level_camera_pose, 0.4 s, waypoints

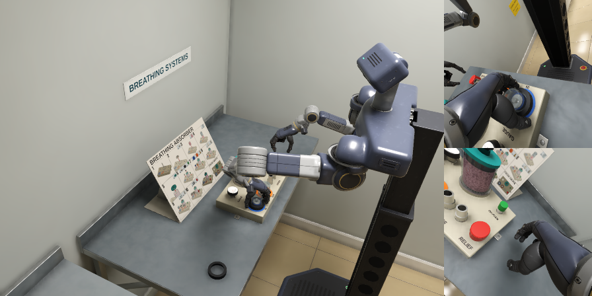R 327 999 1485, 0 100 -1, -98 0 20, 50, tips 15 14 124, 24 79 125, 7 80 125, -9 40 66, -21 39 59. L 179 1044 1139, 0 100 0, -93 0 -38, 76, tips 15 -1 124, 21 -92 125, 4 -92 126, -13 -91 122, -28 -92 108. Base. Camera 1928, 2 56 83, 100 -3 0
R582750621500600499402500520050t500500500i500500500m500500500r500500500l500500500 L545761535500600500407500462076t500500500i500500500m500500500r500500500l500500500 B500500500

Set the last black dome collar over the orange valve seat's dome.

R582750621500600499402500521050r500500499l500500499 L545756534500600500407500463075l500499500 B500499500
